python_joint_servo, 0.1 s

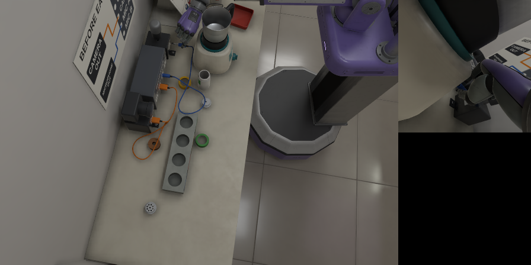R joints 13 77 77 65 -67 -114, 673 38 74, 41 27 -87, 23 89 38, 0, tips 14 36 122, 16 60 122, 7 33 72, -8 29 64, -17 31 57. Torso joints 700. Base. Camera 639 785 1169, -2 -32 -95, -100 1 2
arm.servo_j([0.225, 1.337, 0.077, 1.138, -1.177, -1.986])
arm.gripper.move(0.000)
arm.move_thumb(0.014, 0.036, 0.122)
arm.move_index(0.016, 0.060, 0.122)
arm.move_middle(0.007, 0.033, 0.072)
arm.move_ring(-0.008, 0.029, 0.064)
arm.move_little(-0.017, 0.031, 0.057)
torso.move(0.700)
base.move(0.000, 0.000, 0.000)

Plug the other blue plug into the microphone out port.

arm.servo_j([0.225, 1.315, 0.083, 1.155, -1.167, -2.013])
arm.move_thumb(0.015, 0.044, 0.120)
arm.move_index(0.017, 0.053, 0.121)
arm.move_middle(0.007, 0.033, 0.073)
arm.move_ring(-0.009, 0.030, 0.064)
arm.move_little(-0.016, 0.031, 0.059)
